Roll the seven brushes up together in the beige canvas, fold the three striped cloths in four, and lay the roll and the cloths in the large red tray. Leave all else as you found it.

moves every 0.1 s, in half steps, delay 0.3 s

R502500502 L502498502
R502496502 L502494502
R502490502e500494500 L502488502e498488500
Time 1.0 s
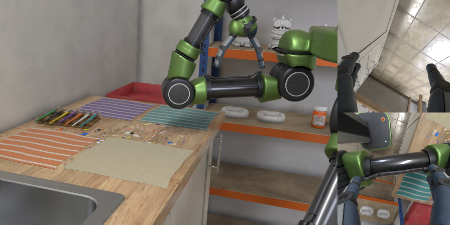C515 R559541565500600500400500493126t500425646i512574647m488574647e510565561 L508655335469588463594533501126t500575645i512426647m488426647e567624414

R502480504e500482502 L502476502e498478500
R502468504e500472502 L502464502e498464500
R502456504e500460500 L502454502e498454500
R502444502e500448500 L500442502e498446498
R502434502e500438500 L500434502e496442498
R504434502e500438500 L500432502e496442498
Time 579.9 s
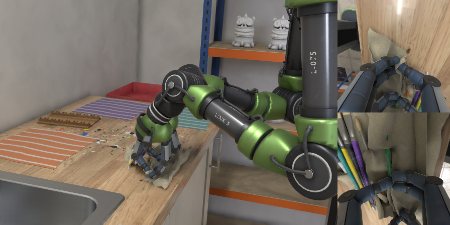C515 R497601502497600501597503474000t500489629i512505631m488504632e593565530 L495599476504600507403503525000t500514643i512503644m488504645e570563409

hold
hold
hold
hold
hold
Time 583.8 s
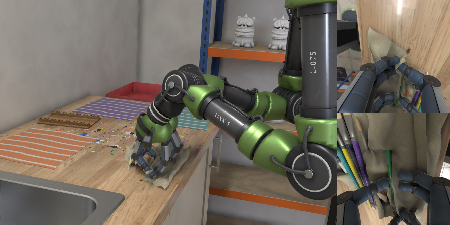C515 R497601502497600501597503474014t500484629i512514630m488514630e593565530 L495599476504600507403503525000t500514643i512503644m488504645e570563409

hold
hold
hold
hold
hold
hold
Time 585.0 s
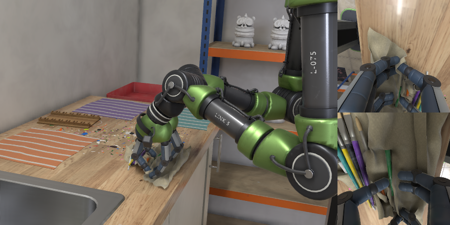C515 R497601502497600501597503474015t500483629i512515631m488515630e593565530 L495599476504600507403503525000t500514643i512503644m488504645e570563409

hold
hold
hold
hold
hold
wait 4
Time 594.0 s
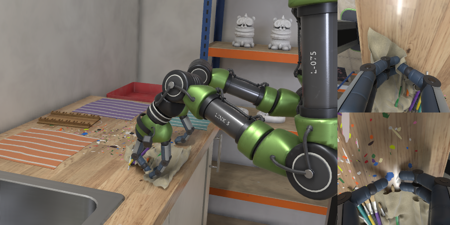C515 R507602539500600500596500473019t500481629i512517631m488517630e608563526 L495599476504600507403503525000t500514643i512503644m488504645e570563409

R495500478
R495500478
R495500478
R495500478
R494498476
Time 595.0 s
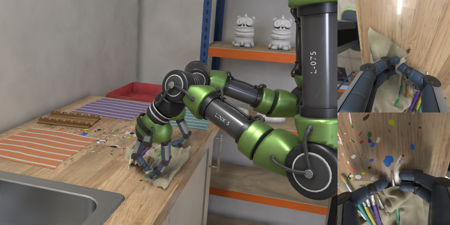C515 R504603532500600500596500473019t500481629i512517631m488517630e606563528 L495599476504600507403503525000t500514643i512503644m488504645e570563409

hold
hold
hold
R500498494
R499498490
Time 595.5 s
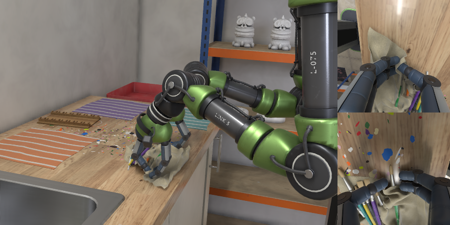C515 R504603529500600500596500473019t500481629i512517631m488517630e605564529 L495599476504600507403503525000t500514643i512503644m488504645e570563409

R497498486
R497500484
R497500486
R497500488
hold
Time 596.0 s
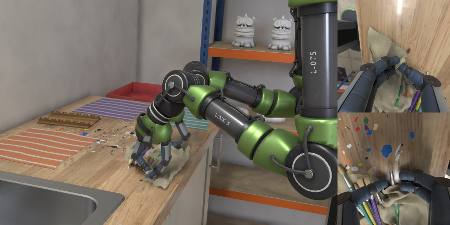C515 R503603528500600500596500473019t500481629i512517631m488517630e605564529 L495599476504600507403503525000t500514643i512503644m488504645e570563409

hold
R502498498
hold
hold
hold
R502500504
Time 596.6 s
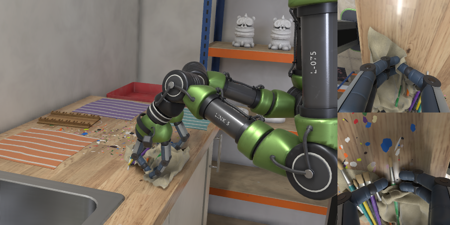C515 R503603526500600500596500473019t500481629i512517631m488517630e604564530 L495599476504600507403503525000t500514643i512503644m488504645e570563409

R503500508
R505500510
R505500512
R505498512
R505498512
hold
R502500504
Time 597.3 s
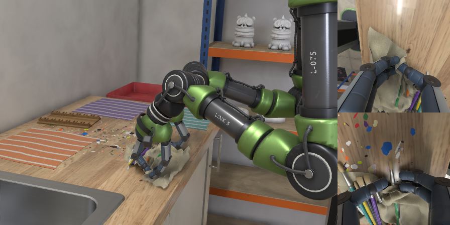C515 R503603527500600500596500473019t500481629i512517631m488517630e604564529 L495599476504600507403503525000t500514643i512503644m488504645e570563409

hold
hold
hold
hold
hold
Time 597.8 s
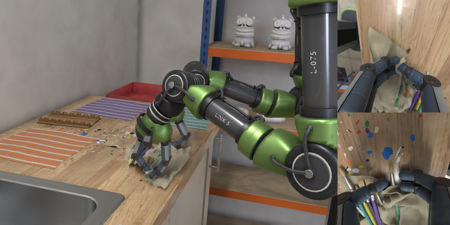C515 R504603529500600500596500473019t500481629i512517631m488517630e605564529 L495599476504600507403503525000t500514643i512503644m488504645e570563409

hold
hold
R502498506
R503498510
R505500514
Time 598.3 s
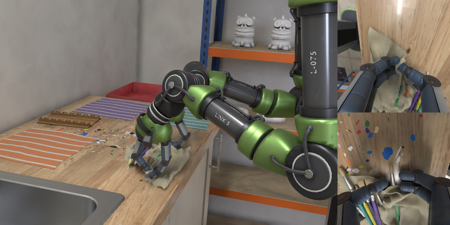C515 R504603529500600500596500473019t500481629i512517631m488517630e605564529 L495599476504600507403503525000t500514643i512503644m488504645e570563409

R505500514
hold
hold
hold
hold
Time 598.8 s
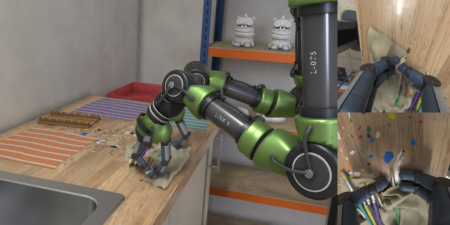C515 R504603531500600500596500473019t500481629i512517631m488517630e605564529 L495599476504600507403503525000t500514643i512503644m488504645e570563409

hold
Rt500505500i500495500m500495500
hold
Rt500505500i500495500m500495500
Rt500505500i500495500m500495500
Rt500505500i500495500m500495500
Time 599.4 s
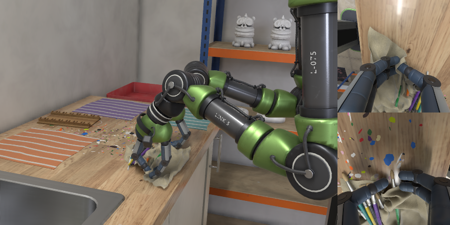C515 R504603531500600500596500473015t500483629i512515631m488515631e606564529 L495599476504600507403503525000t500514643i512503644m488504645e570563409

Rt500505500i500495500m500495500
Rt500505500i500495500m500495500
Rt500500499i500495500m500495500
Rt500499499i500500499m500494499
Rt500502499i500498499m500498499
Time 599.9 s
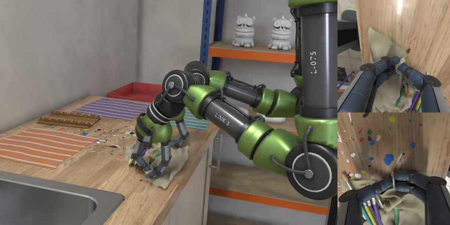C515 R504603531500600500596500473001t500490630i512508631m488509631e606564529 L495599476504600507403503525000t500514643i512503644m488504645e570563409

Rt500505498i500498498m500498498
Rt500506498i500497499
Ri500497498
hold
hold
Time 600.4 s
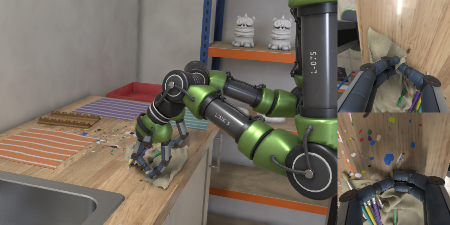C515 R504603531500600500596500473000t500491629i512507631m488507631e606564529 L495599476504600507403503525000t500514643i512503644m488504645e570563409

hold
R502500502
R502496502
R502494502
R502492502
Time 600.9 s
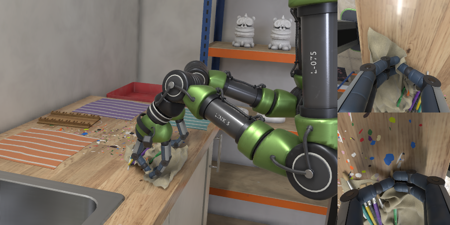C515 R504602531500600500596500473000t500492629i512507631m488507630e606564529 L495599476504600507403503525000t500514643i512503644m488504645e570563409

hold
hold
hold
hold
hold
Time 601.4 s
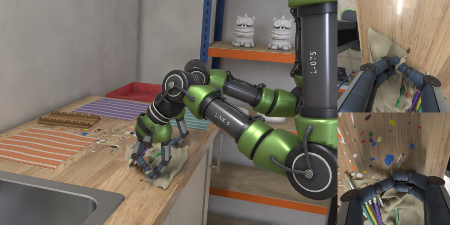C515 R504602532500600500596500473000t500492629i512507631m488507631e605564528 L495599476504600507403503525000t500514643i512503644m488504645e570563409

R502500504
R502500506t500505497i500496498m500496498
R505498510t500506496i500494497m500495497
R505498512t500507496
R505498514
R505500514
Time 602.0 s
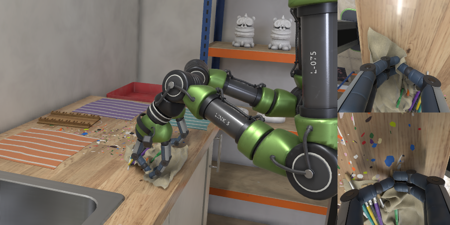C515 R504602533500600500596500473000t500492629i512507631m488507631e606564528 L495599476504600507403503525000t500514643i512503644m488504645e570563409

R505500514
R507498516
R507498514
R505498514
R505500512
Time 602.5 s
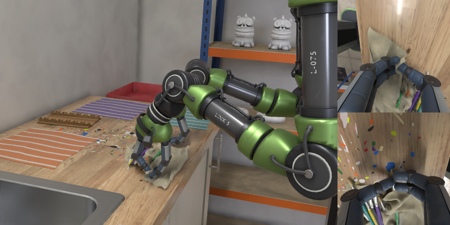C515 R505602535500600500596500473000t500492629i512507631m488507631e606563528 L495599476504600507403503525000t500514643i512503644m488504645e570563409

R505500512
hold
hold
hold
hold
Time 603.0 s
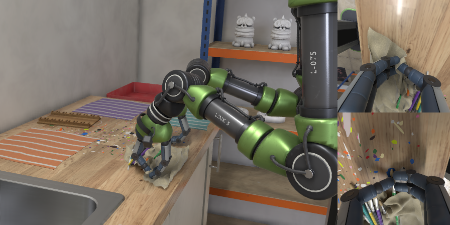C515 R506601538500600500596500473000t500492629i512507631m488507631e607563527 L495599476504600507403503525000t500514643i512503644m488504645e570563409

hold
hold
hold
hold
hold
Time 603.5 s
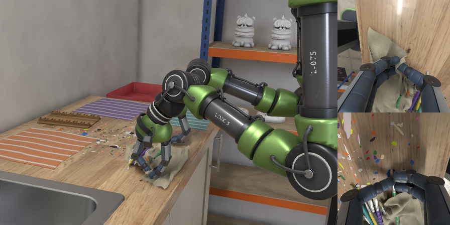C515 R506601538500600500596500473000t500492629i512507631m488507631e607563527 L495599476504600507403503525000t500514643i512503644m488504645e570563409

hold
hold
hold
hold
hold
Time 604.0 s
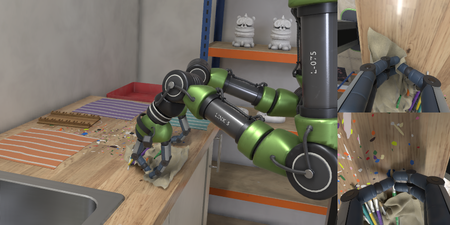C515 R506601538500600500596500473000t500492629i512507631m488507631e607563527 L495599476504600507403503525000t500514643i512503644m488504645e570563409

hold
hold
hold
R504498504
R507498508500502500500
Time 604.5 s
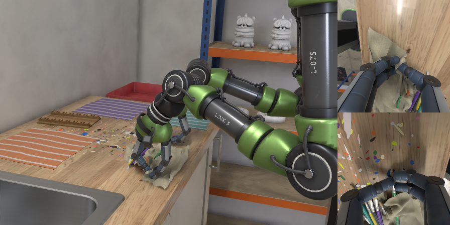C515 R506601538500600500596500473000t500492629i512507631m488507631e607563527 L495599476504600507403503525000t500514643i512503644m488504645e570563409

R511498513500506500500
R513498515500508500500
R515498517500508500500
R517498519500508500500
R517500519500508500500
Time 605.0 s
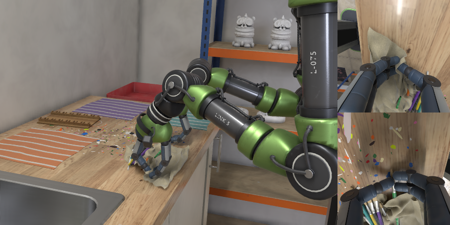C515 R507601540500600500596500471000t500492629i512507631m488507631e608563526 L495599476504600507403503525000t500514643i512503644m488504645e570563409

R517500519500510500500
R517500519500510500500
R519498519500510500500
R519498517500510500500
R519498517500508500500
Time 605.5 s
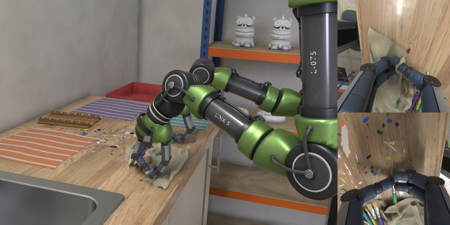C515 R510601544500600500594500465000t500492629i512507631m488507631e610563525 L495599476504600507403503525000t500514643i512503644m488504645e570563409

R519500517502508500500
R521500517502508500500
R521498517500510500500
R521498517500510500500
R521498515500510500500
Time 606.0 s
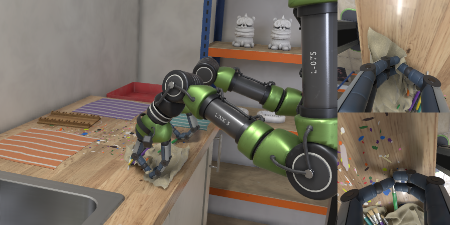C515 R514601547500600500591500459000t500492629i512507631m488507631e612562524 L495599476504600507403503525000t500514643i512503644m488504645e570563409

R521500515500508500500
R521500515500508500500
R521498515500508500500
R521498515500508500500
R523498514500508500500
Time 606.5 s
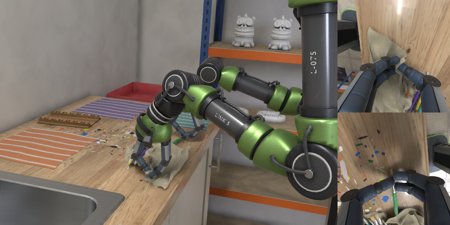C515 R518601551500600500588500453000t500492629i512507631m488507631e615561522 L495599476504600507403503525000t500514643i512503644m488504645e570563409

R523498512500508500500
R523498512
R519498513502506500500
R517500511502506500500
hold
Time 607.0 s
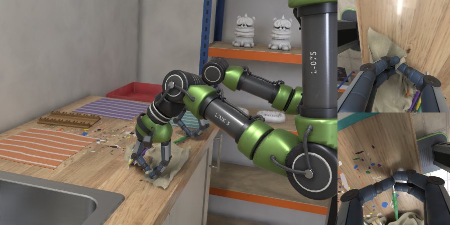C515 R522601554500600500586500448000t500492629i512507631m488507631e618560519 L495599476504600507403503525000t500514643i512503644m488504645e570563409

hold
hold
hold
R506498504500502500500
R511498511500504500500
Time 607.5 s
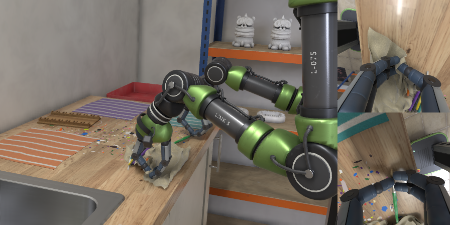C515 R525601556500600500584500446000t500492629i512507631m488507631e620559517 L495599476504600507403503525000t500514643i512503644m488504645e570563409

R513498519500508500500
R516496523500510500500
R514494531500514500500
R512490535500516500500
R505482540500516500500
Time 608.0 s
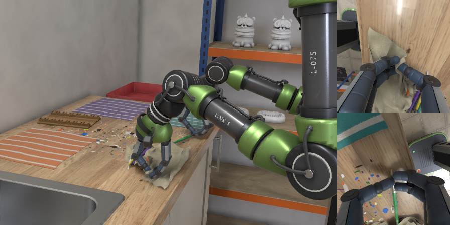C515 R526601558500600500582500443000t500492629i512507631m488507631e620559516 L495599476504600507403503525000t500514643i512503644m488504645e570563409

R495476540500516500500
R478470536500512500500
R462468531
R448470526
R439474524
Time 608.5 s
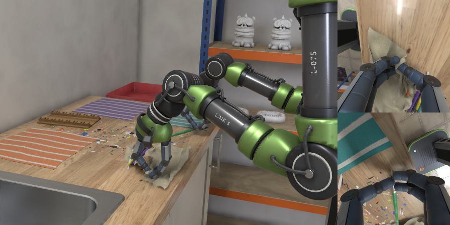C515 R527598565500600500576500435000t500492629i512507631m488507631e616560514 L495599476504600507403503525000t500514643i512503644m488504645e570563409

R431482523500496500500
R429490523
R427494523500494500500
R427496523500494500500
R427498521500494500500
